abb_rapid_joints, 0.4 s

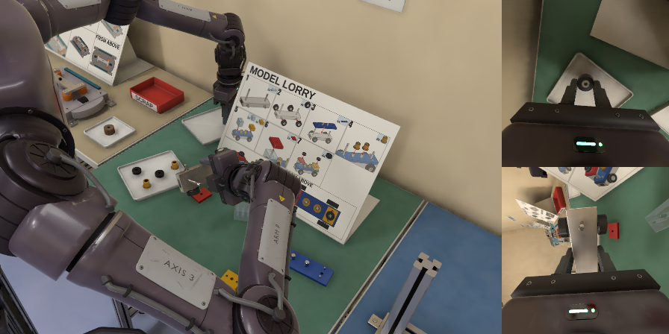R joints 49 39 -71 101 -46 13 130, 410 70 129, -12 86 -50, 7 -50 -87, 44. L joints 84 34 -113 48 -66 13 57, 602 358 39, 1 -1 -100, -78 -63 0, 31. Torso joints 826. Base. Camera 125 -615 807, 37 65 -67, 88 -47 4
T_ROB_R: MoveAbsJ [48.5,38.6,-71.0,100.7,-45.6,12.8,129.7], vmax, fine, tool0;
T_ROB_R: g_MoveTo 43.5;
T_ROB_L: MoveAbsJ [83.7,34.4,-112.7,48.4,-65.5,13.2,56.7], vmax, fine, tool0;
T_ROB_L: g_MoveTo 30.6;
Set_torso [826.3];
Set_base [0.0,0.0,0.0];

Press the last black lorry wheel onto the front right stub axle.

T_ROB_R: MoveAbsJ [48.5,38.7,-71.0,100.7,-45.5,13.0,129.7], vmax, fine, tool0;
T_ROB_R: g_MoveTo 33.6;
T_ROB_L: MoveAbsJ [89.8,52.2,-109.1,81.4,-63.9,8.3,60.6], vmax, fine, tool0;
T_ROB_L: g_MoveTo 0.4;
Set_base [-0.1,-0.3,0.0];
